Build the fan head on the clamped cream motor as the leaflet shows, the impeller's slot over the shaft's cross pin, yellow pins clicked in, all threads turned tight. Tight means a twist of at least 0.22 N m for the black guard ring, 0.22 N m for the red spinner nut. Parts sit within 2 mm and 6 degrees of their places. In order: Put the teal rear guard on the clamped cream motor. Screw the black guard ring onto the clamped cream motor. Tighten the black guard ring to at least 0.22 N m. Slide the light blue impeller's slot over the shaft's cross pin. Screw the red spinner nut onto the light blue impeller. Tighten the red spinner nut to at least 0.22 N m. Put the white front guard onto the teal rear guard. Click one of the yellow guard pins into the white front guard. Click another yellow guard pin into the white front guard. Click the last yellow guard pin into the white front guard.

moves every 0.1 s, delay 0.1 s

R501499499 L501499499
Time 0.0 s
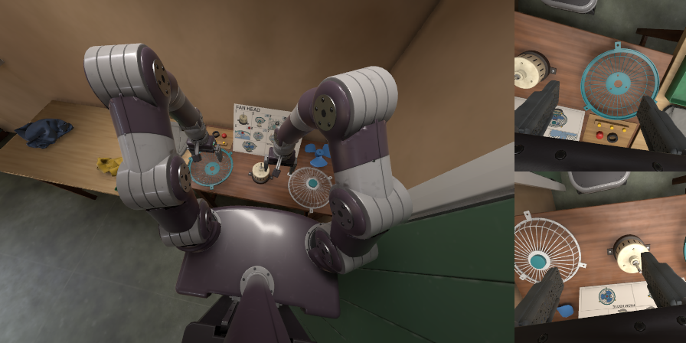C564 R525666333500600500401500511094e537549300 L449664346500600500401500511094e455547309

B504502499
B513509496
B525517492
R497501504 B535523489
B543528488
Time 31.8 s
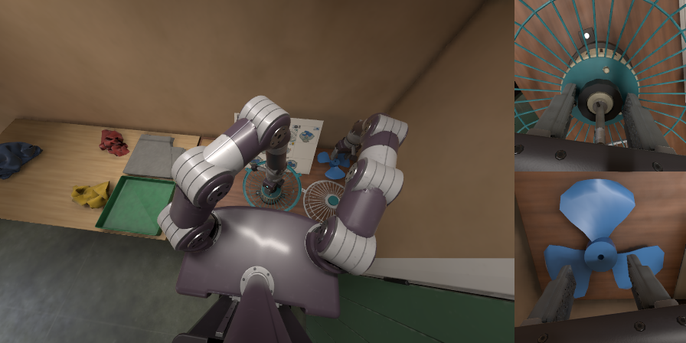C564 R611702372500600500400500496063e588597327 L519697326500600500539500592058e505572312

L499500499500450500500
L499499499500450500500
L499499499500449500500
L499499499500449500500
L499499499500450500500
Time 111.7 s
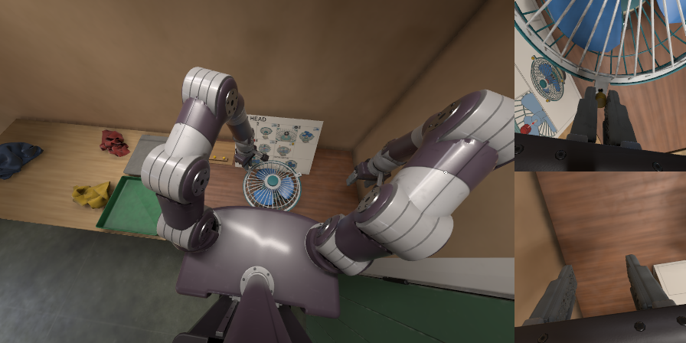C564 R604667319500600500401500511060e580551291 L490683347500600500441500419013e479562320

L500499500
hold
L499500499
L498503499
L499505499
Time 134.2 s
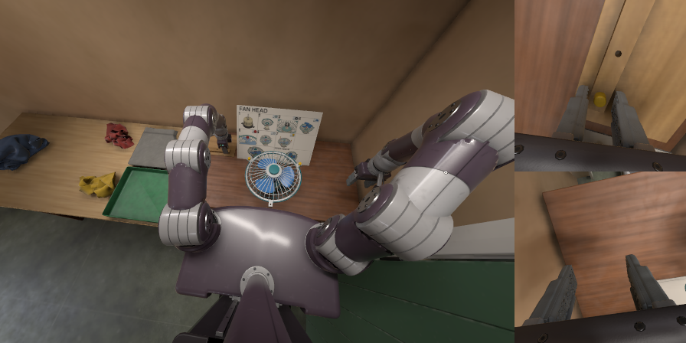C564 R605667319500600500401500511060e581551290 L454716391500600500494500600015e456606345

hold
hold
hold
L500491500
L500483499
L500477497500502500500
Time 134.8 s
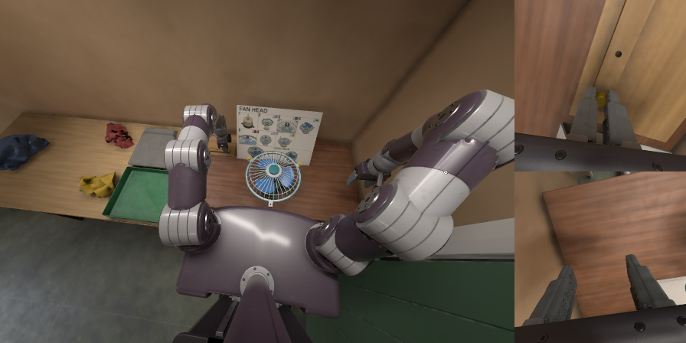C565 R605667319500600500401500511060e581551290 L454712391500600501494499600013e456603344

L500473493500504500500
L500467486499510500500
L501463479499516500500
L503464475499518500500
L506466473499518500500
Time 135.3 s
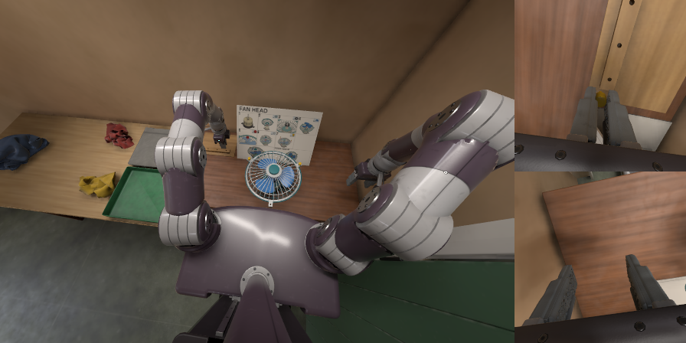C565 R605667319500600499401500511060e581551290 L455696385500600501512499599013e457583338

L511470472499519500500
L515475471499519500500
L520479469499519500500
L523482469499519500500
L526485467499518500500
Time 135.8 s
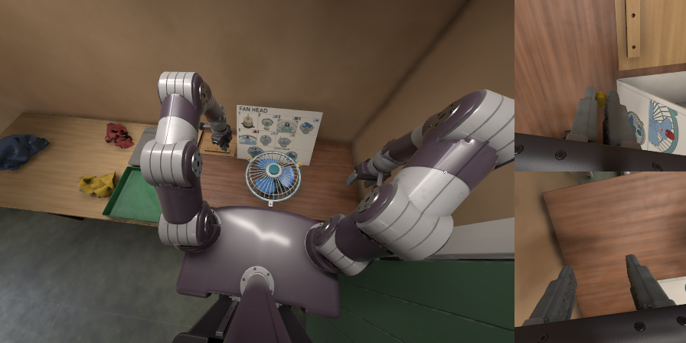C564 R605667319500600499401500511060e581551291 L463682370499600501546499589013e463566327

L528487466499518499500
L528487467499519499500
L527488466499519500500
L527491466499519500500
L528493465499519499500
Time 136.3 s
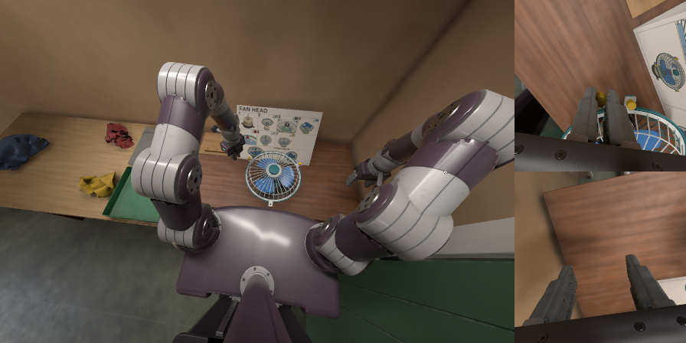C564 R605667319500600500401500511060e581551291 L479675352499600501574500567013e472557316

L527495464499519499500
L526496464499519500500
L526498463499519500500
L527500462499519499500
L527500463499519499500
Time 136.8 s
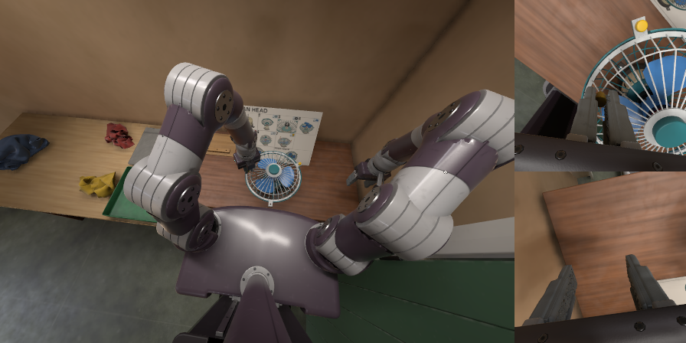C564 R604667319500600500401500511060e580551291 L495673333499600501593501536013e482553305

L526499464499519499500
L525500463499519499500
L525501463499518499500
L525505464499517500500
L524510466499515500500
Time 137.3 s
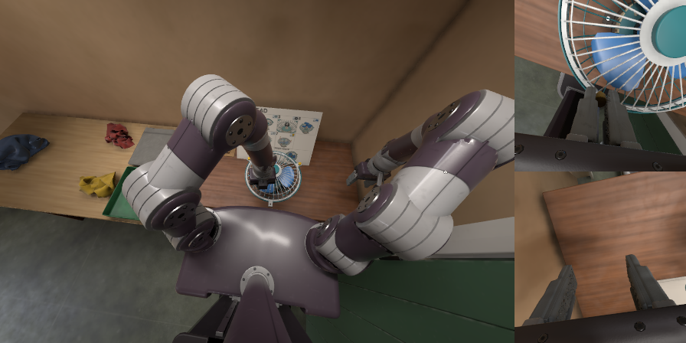C564 R604667319500600500401500511060e580551291 L510674314499600501600501502013e492552295

L518518473498510499500
L510522482
L504514491
L501504497500501499500
hold
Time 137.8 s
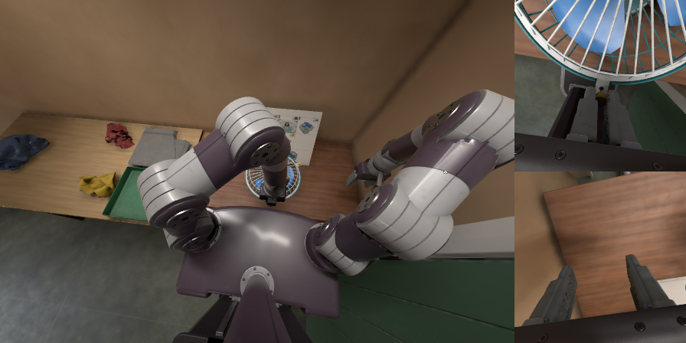C564 R604667319500600500401500511060e580551291 L517682304500600500599500489013e499558293

hold
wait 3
L499500499
hold
hold
hold
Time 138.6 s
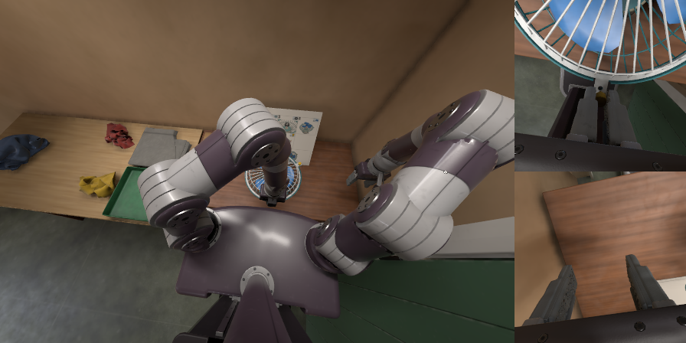C564 R604667319500600500401500511060e580551291 L517682304500600500599500489013e500558293

L499504500
L499507500
L499507499
L500505499
L499505499
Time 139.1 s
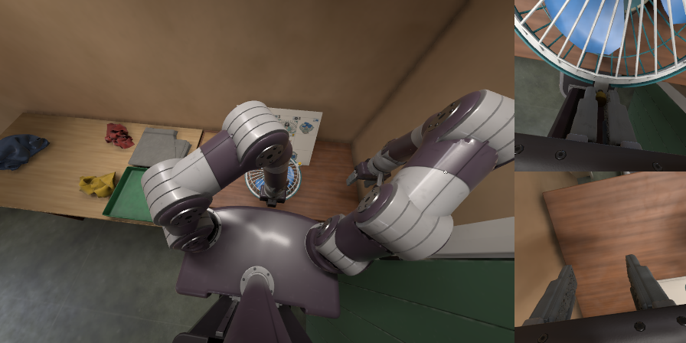C564 R604667319500600500401500511060e580551291 L518685304500600500599500489013e502560294

L499506499
L499504499
hold
L499501500
hold
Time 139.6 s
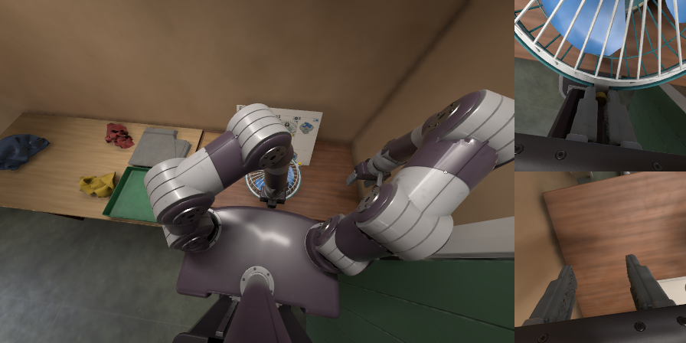C564 R604667320500600500401500511060e580551291 L518687304500600500599500489013e503562295

hold
L499502500
L499505500
L499506500
L499507500
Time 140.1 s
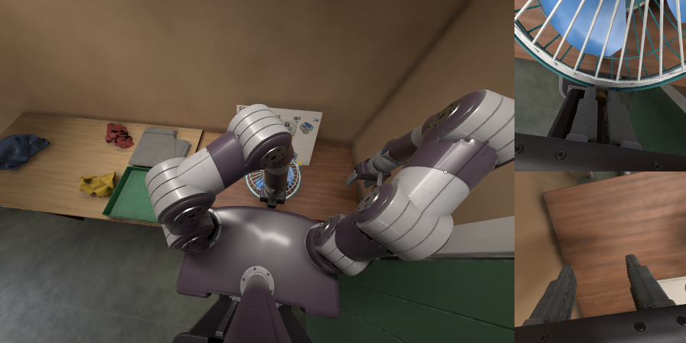C564 R604667320500600500401500511060e580551291 L518688304500600500599500489013e503563295

L499509500
L499508500
L499507500
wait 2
L499504500
L499502500500500500513
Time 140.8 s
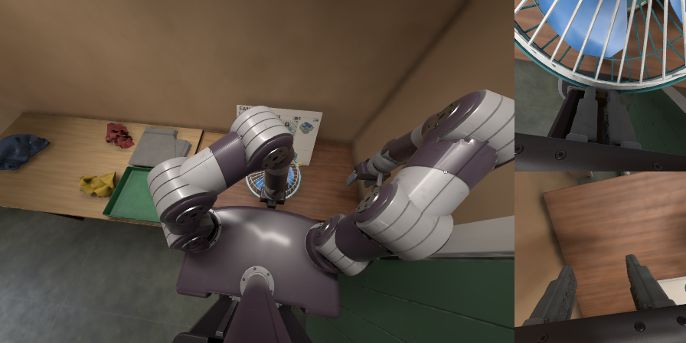C564 R604667320500600500401500511060e581551292 L518689304500600500599500489013e504564296

hold
hold
hold
L502500500
L502490500500500500500
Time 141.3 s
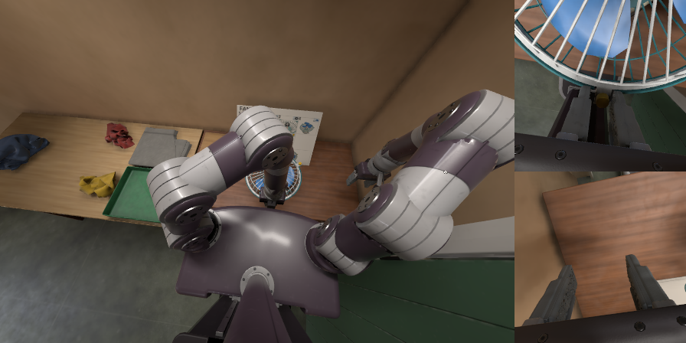C564 R605667320500600500401500511060e581551291 L517689304500600500599500489026e504563296

L498478500500499500506
L490470504500495500500
L481469508500490500511
L474471513500486500500
L469475516500483500510
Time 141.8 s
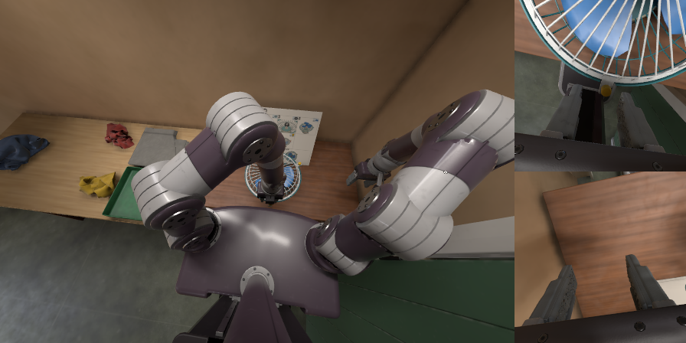C564 R604667320500600500401500511060e580551291 L512676307500600500600500500044e491551293

L468477517500482501500
L468477516500483501506
L472480514500485501500
L478485510500488501500
L487491506
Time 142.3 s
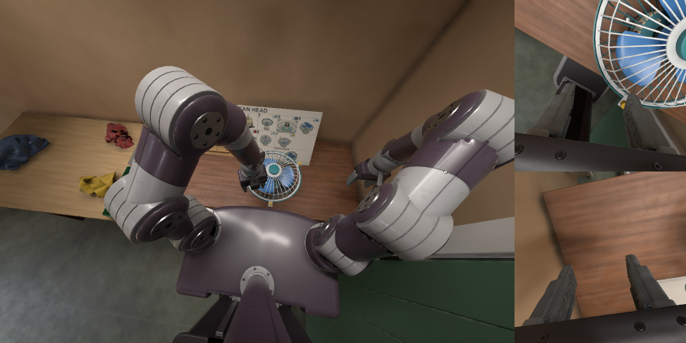C564 R605667319500600500401500511060e581551291 L497664315501600500595499530059e476543290

L495497501500498501500
hold
L499500500
hold
hold
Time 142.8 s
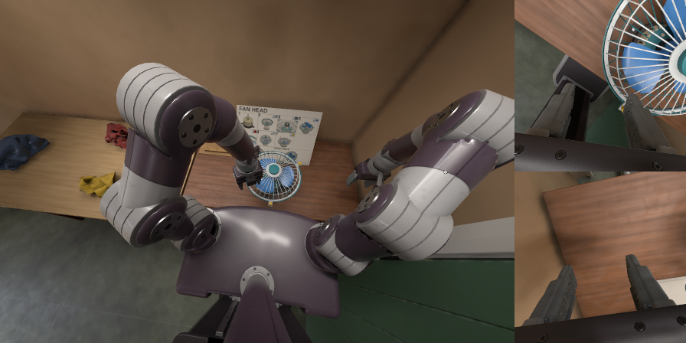C564 R604667319500600500401500511060e580551291 L494662316500600500594500534059e475543290

hold
hold
hold
hold
hold
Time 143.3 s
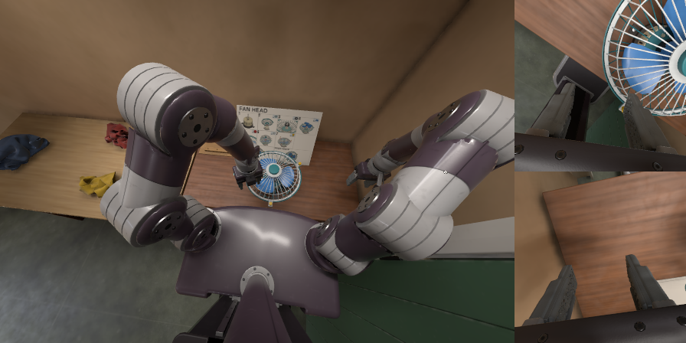C564 R604667319500600500401500511060e580551291 L494662316500600500594500534059e475543290

hold
hold
hold
hold
hold
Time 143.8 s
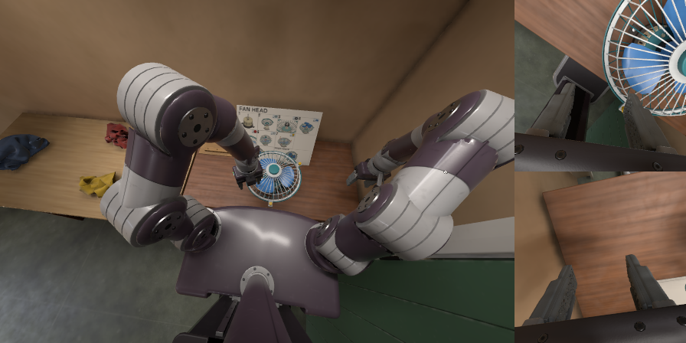C564 R604667319500600500401500511060e580551291 L494662316500600500594500534059e475543290

done
